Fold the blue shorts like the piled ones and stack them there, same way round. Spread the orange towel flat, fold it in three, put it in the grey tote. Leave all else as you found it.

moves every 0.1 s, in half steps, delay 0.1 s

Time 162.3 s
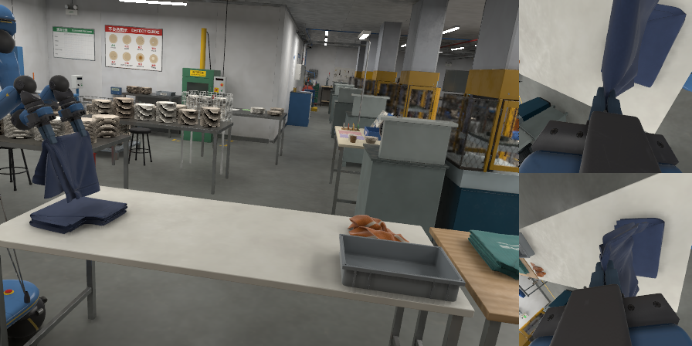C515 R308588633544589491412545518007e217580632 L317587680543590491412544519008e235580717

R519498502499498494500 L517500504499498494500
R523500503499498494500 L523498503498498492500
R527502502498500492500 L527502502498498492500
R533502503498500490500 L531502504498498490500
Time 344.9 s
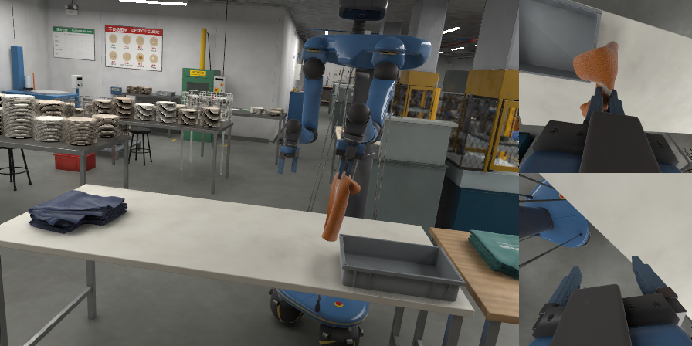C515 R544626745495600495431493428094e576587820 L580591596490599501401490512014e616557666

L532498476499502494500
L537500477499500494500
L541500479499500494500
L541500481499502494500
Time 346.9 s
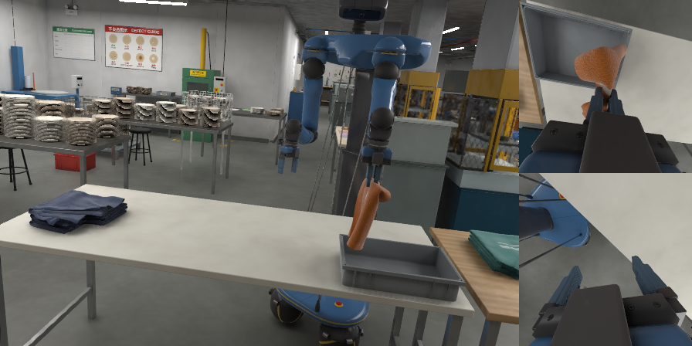C515 R544626745495600495431493428094e576587820 L602592585500600500401499514014e624553660

hold
hold
hold
hold
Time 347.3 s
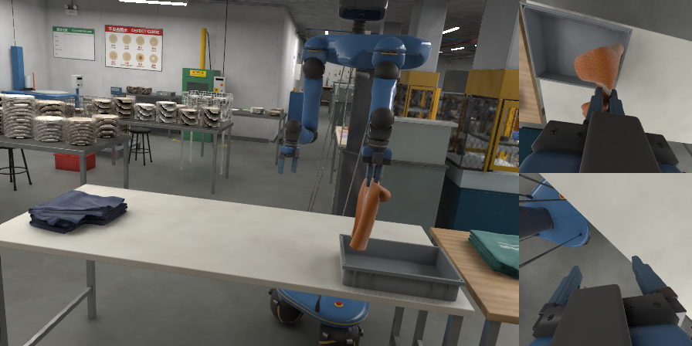C515 R543626745495600495431493428094e576587820 L602592585500600500401499514014e624553660

hold
hold
hold
hold
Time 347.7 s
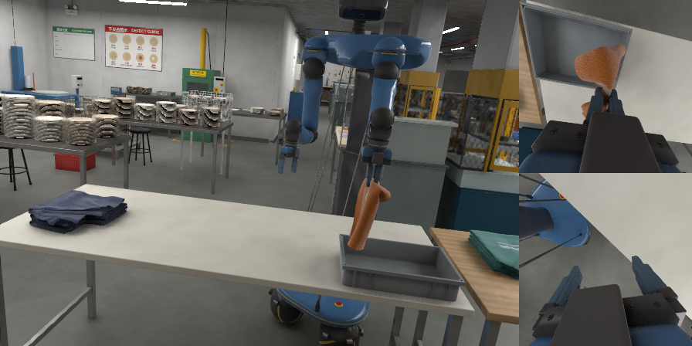C515 R544626745495600495431493428094e576587820 L602592585500600500401499514014e624553660

hold
hold
L504500501
L506500501
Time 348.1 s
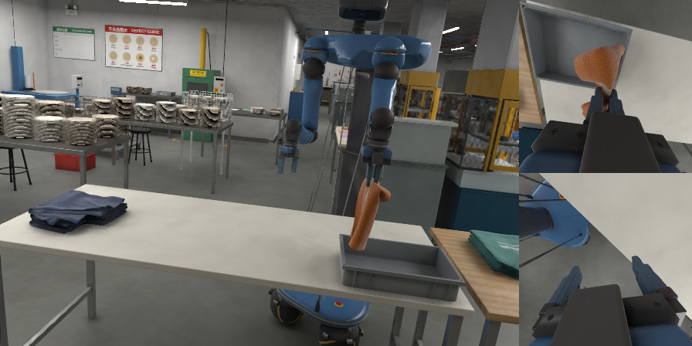C515 R543626745495600495431493428094e576587820 L602592585500600500401499514014e624553660

L510504498
L514506498500502498500
L520508497
L522512496
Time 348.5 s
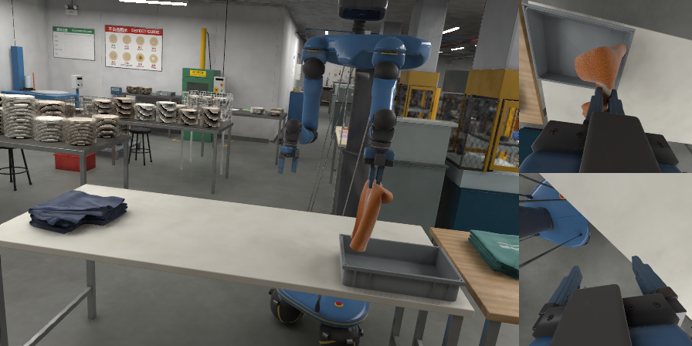C515 R543626745495600495431493428094e576587820 L605593585500600500401500515014e625553660

L522516496
L520520497
L516524499
L512528500
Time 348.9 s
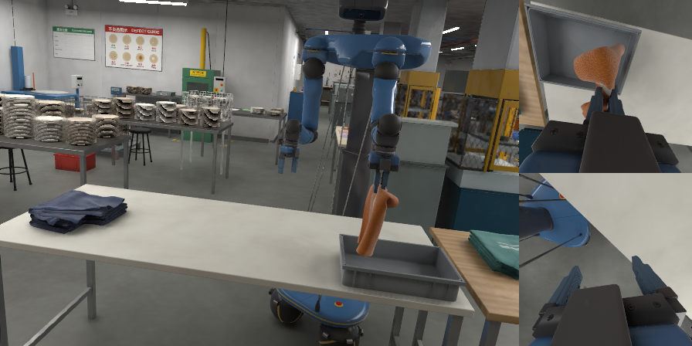C515 R544626745495600495431493428094e576587820 L609598584500600500401500515014e627554660

L508530499
L506532499
L506536501
L508536501
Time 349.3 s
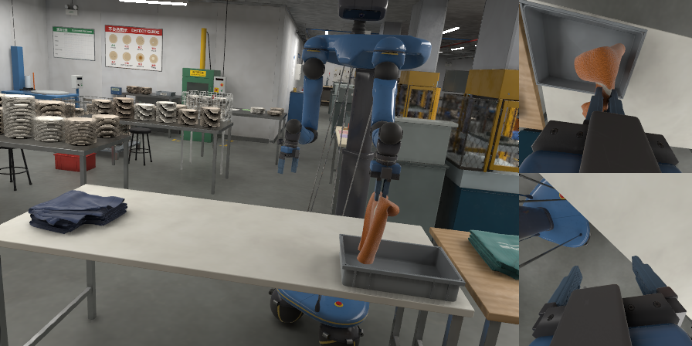C515 R543626745495600495431493428094e576587820 L611605584500600500401500515014e628555661

L508534499
L508534499
L508534499
L510532500
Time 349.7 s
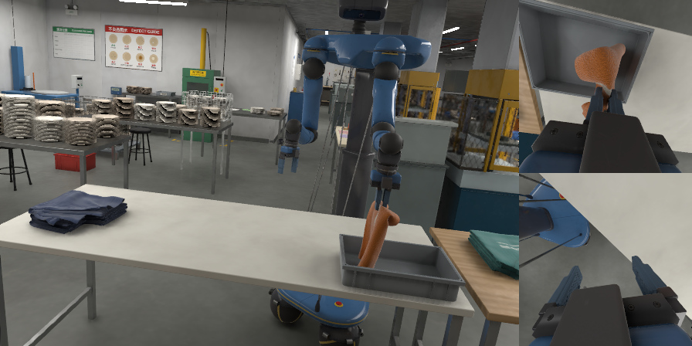C515 R544626745495600495431493428094e576587820 L613613584500600500401500515014e629556662

L514530500
L516528499
L518526499
L520526499
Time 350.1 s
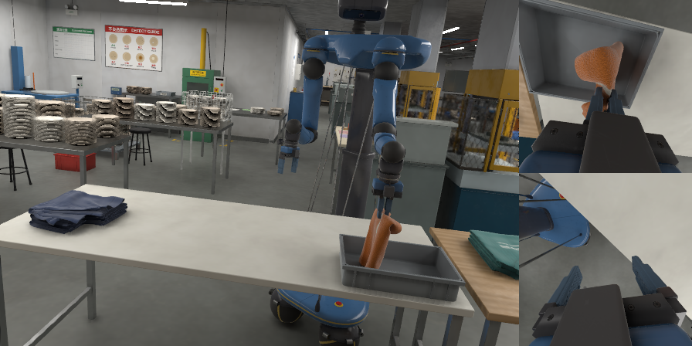C515 R543626745495600495431493428094e576587820 L616620583500600500401500515014e631557662

L520524499
L518518497
L514514500
L510510500
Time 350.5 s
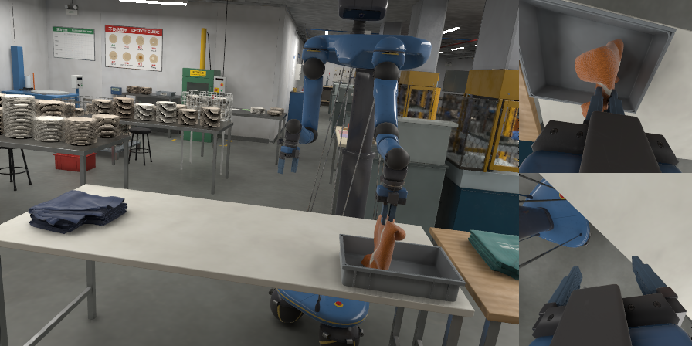C515 R544626745495600495431493428094e576587820 L620625583500600500401500515014e633557661

L508508501
L506504499
hold
hold
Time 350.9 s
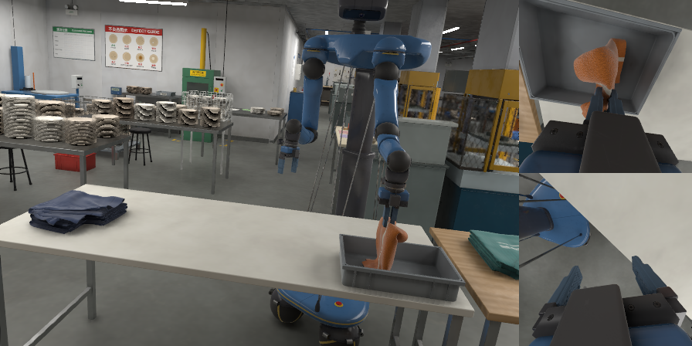C515 R544626745495600495431493428094e576587820 L621627583500600500401500515014e633556661

hold
hold
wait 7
R500504500
R500510500e500510500 L500498500e500512502
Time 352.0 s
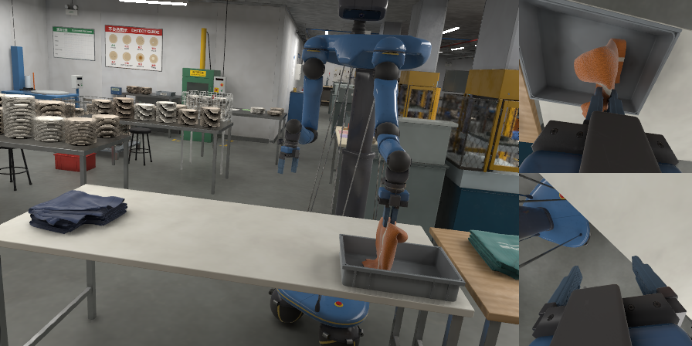C515 R544626745495600495431493428094e576587820 L621627583500600500401500515014e633556661

R500516502e500518500 Le500522502
R500518500e500522500 Le500526502
R500522500e500524500 Le500526502
R500528500e500530500 Le500532502
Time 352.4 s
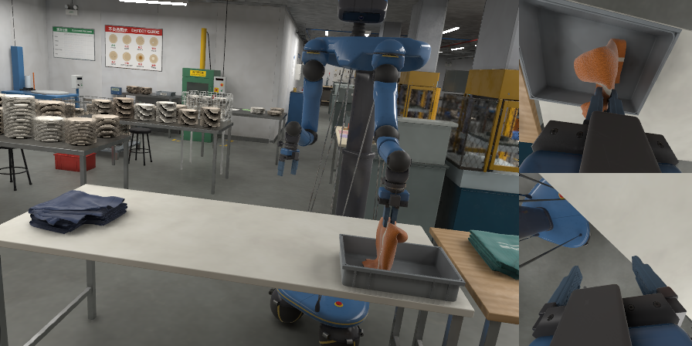C515 R544630745495600495431493428094e576591820 L621627583500600500401500515014e633560661

R500532502e500534500 Le500534502
R500534500e500536500 L500496500e500536500
R500538500e500538500 Le500538498
R500540500e500540500 Le500538498
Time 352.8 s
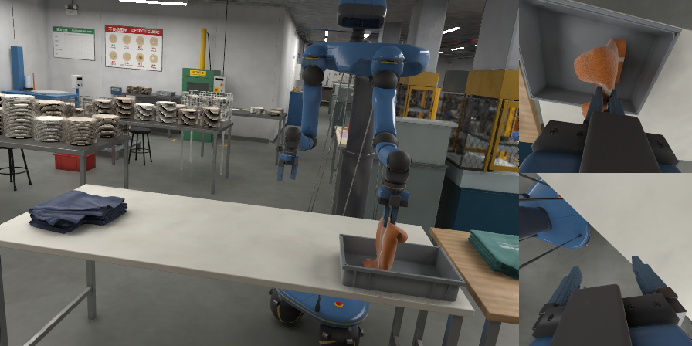C515 R544637745495600495431493428094e576598820 L621626583500600500401500515014e634568662

R500540500e500540500 Le499536496
R500542500e500540500 Le499536496
R500542500e500540500 Le499536496
R500540502e500540502 Le499534494
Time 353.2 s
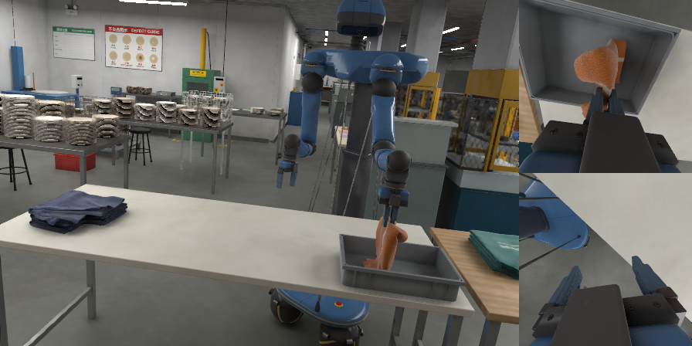C515 R543646745495600495431493428094e576607820 L621626583500600500401500515014e633576661

R500538502e500540500 Le499532494
R500538500e500540500 L500500502e499532494
R500536500e500540498 Le499532492
R500532500e500536498 Le499528492
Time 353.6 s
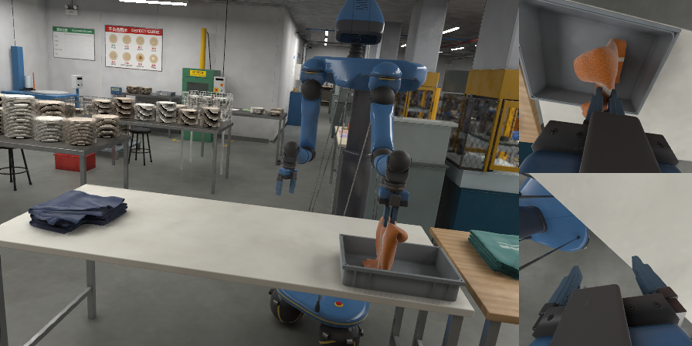C515 R544655745495600495431493428094e576616820 L621626583500600500401500515014e633584660

R500526500e500530500 Le499522492
R500522500e500524500 L500500500e499516494
R500520500e500520500 Le499514496
R500514502e500514500
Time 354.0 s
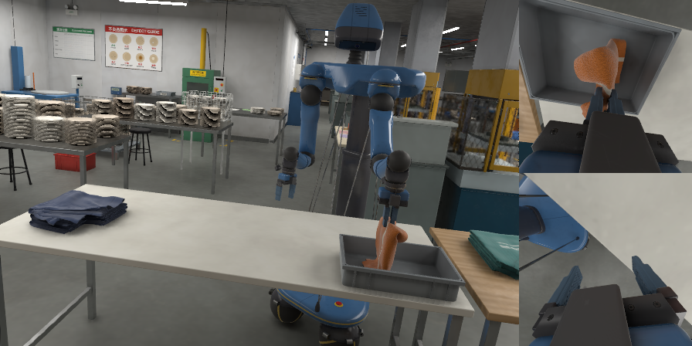C515 R543662745495600495431493428094e576623820 L621627583500600500401500515014e633589659

R500508502e500508500
hold
R500502500
hold
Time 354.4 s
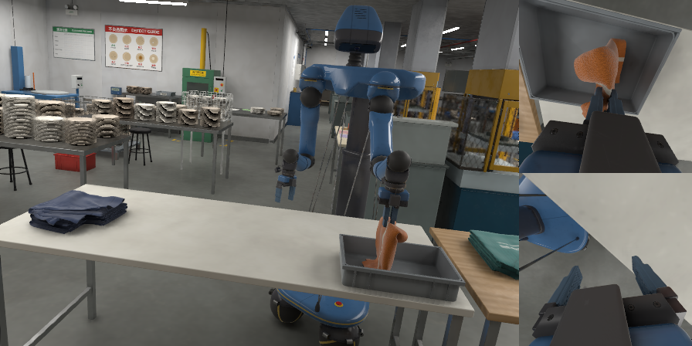C515 R543664745495600495431493428094e576625820 L621626583500600500401500515014e633591658

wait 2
L500502500
L500506500
L502510500
L502514502
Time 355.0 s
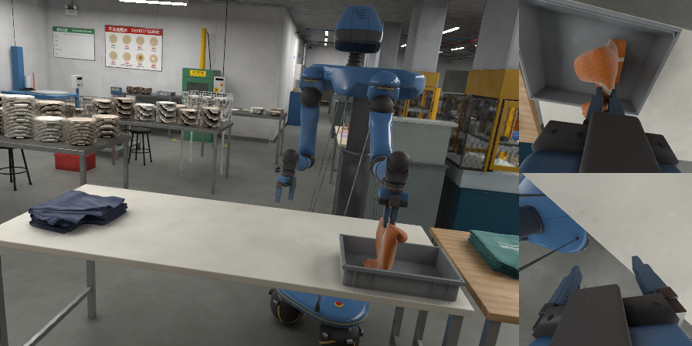C515 R543664745495600495431493428094e576625820 L621627583500600500401500515014e633591658

L502520502
L502524500
L504528499
L504530499
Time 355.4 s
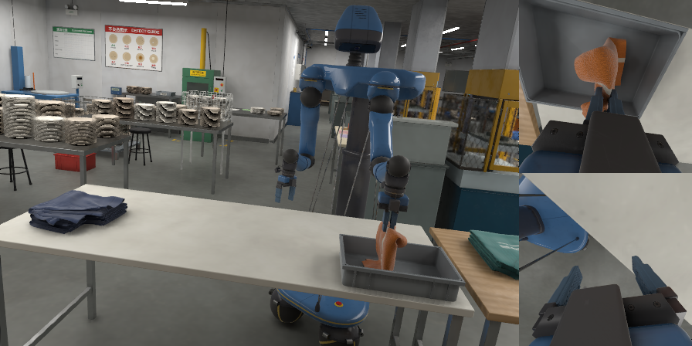C515 R544664745495600495431493428094e576625820 L622631583500600500401500515014e633592659

L508528499
L512526500
L518526499
L524526496
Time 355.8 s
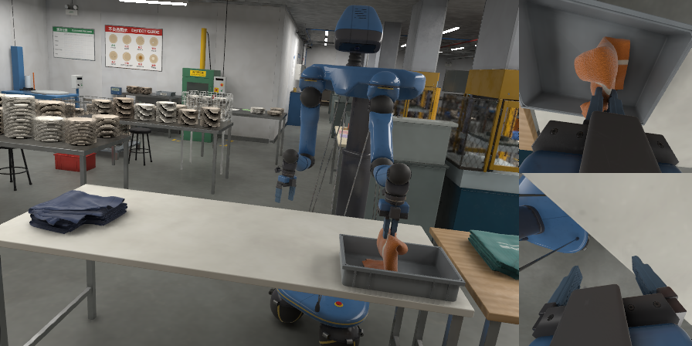C515 R543664745495600495431493428094e576625820 L623638582500600500401500515014e634593660

L528524495
L528522497
L528522497
L528524497
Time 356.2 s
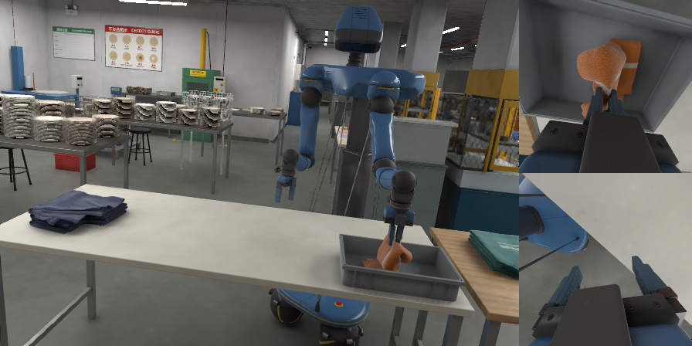C515 R544664745495600495431493428094e576625820 L629644581500600500401500515014e637594660

L528524497
L526524496
L524524496
L524522498
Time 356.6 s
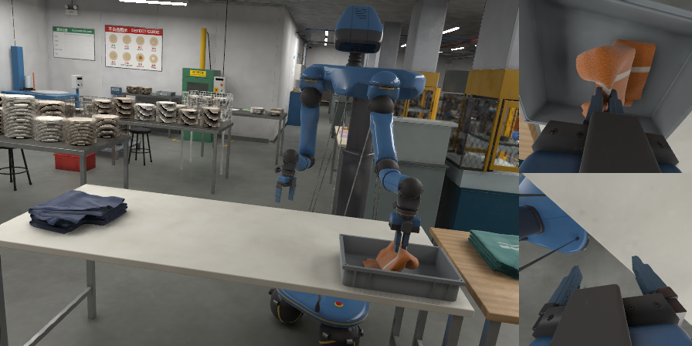C515 R544664745495600495431493428094e576625820 L635649581500600500401500515014e640594660

L526522498
L524522498
L522518498
L520516497
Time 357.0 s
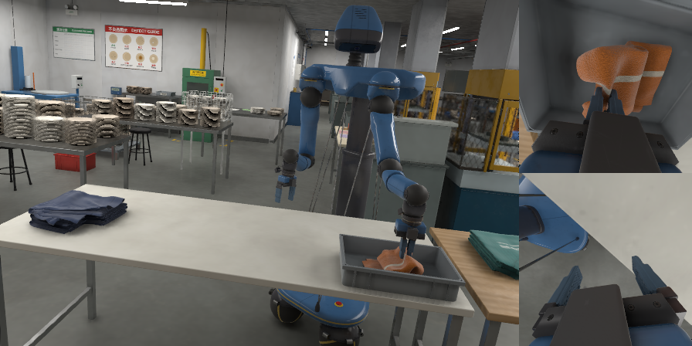C515 R543664745495600495431493428094e576625820 L640654580500600500401500515014e642593660

L516512497
L512510498
L508506501
L504502501
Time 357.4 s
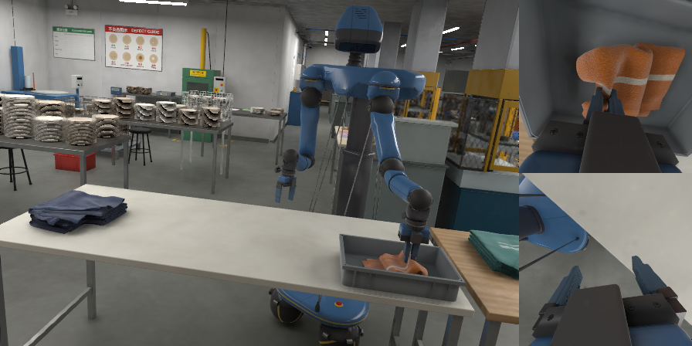C515 R544664745495600495431493428094e576625820 L644658580500600500401500515014e644593659

L502500500
hold
hold
hold
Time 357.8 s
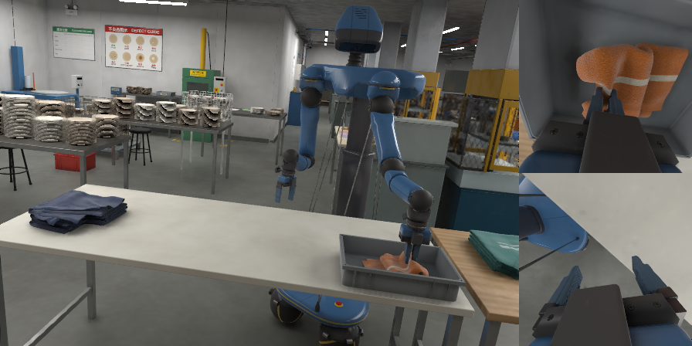C515 R543664745495600495431493428094e576625820 L645658579500600500401500515014e644592659

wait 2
L500498500
L500494502500500500500
L498486502500500502500
L498482502501500504500
L496476501501500506500
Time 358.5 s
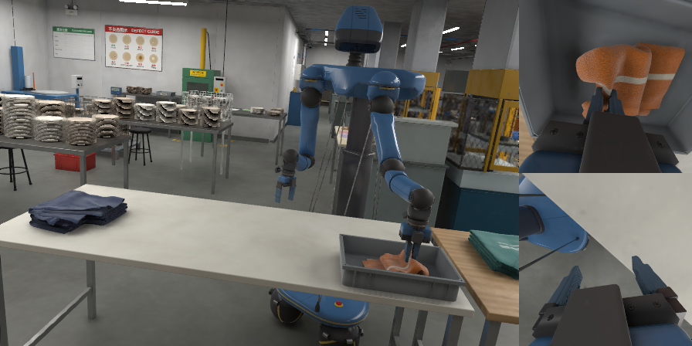C515 R543664745495600495431493428094e576625820 L644656580499600500401499515014e644593659

L494470501501500508500
L492464501502500510500
L490460504502500512500
L487458504502500514500
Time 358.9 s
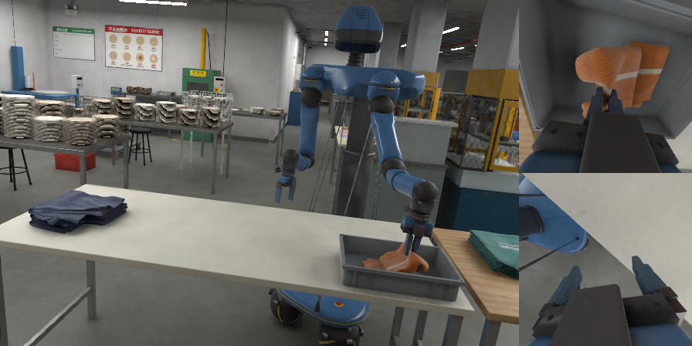C515 R543664745495600495431493428094e576625820 L643649580492600501401492514014e646593659

L485458505502500514500
L485458505502500514500
L484460503502500514500
L480460503501502516500
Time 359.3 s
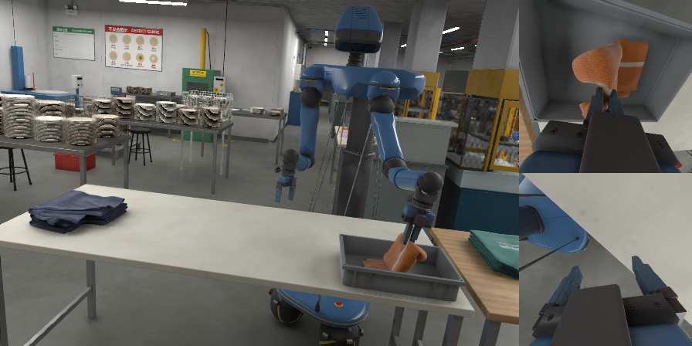C515 R543664745495600495431493428094e576625820 L640640581482598502403482514013e647592659

L477460506501502518500
L473462507501502518500
L470462505499504518500
L468462505499504518500
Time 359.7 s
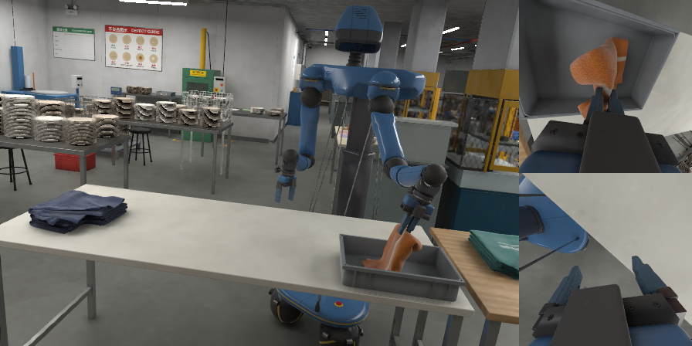C515 R544664745495600495431493428094e576625820 L634632582470595503406470516013e648591658

L467464508501502518500
L467464508501502518500
L466464506499504518500
L466462506499504516500
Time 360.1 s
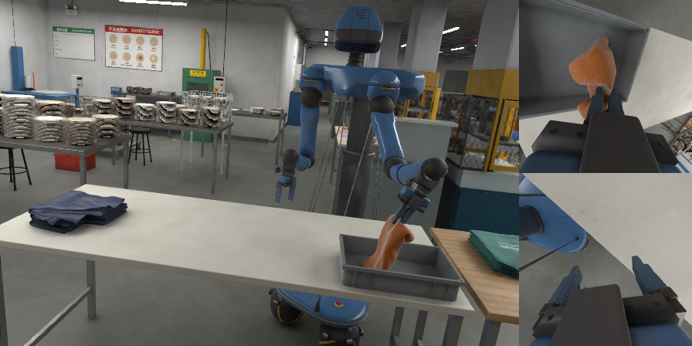C515 R543664745495600495431493428094e576625820 L626623583456590504412456518013e648591658

L465462506501502516500
L465468506500502514500
L467480508500504512500
L469490507499502508500
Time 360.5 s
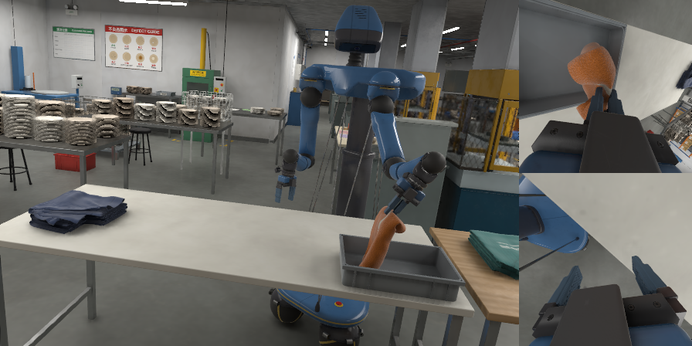C515 R543664745495600495431493428094e576625820 L619616584448585504417448520013e647591658

L472496505
L476500504500500502500
L481500505
L487500504
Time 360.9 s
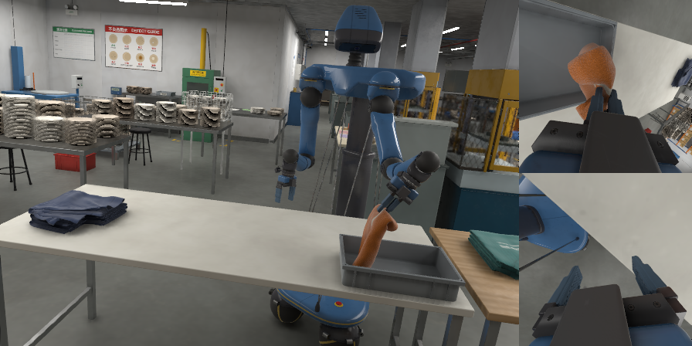C515 R543664745495600495431493428094e576625820 L613616586446584505418446520013e645592658

L492498501
hold
hold
hold
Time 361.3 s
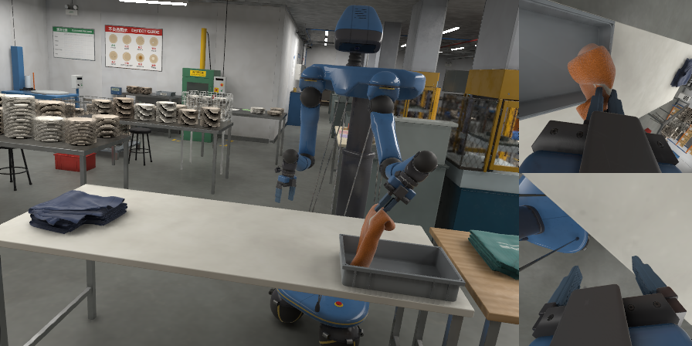C515 R543664745495600495431493428094e576625820 L612616586446584505418446520013e644592659

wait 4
L500500500
L502502500
L502506502
L504508501502500502500
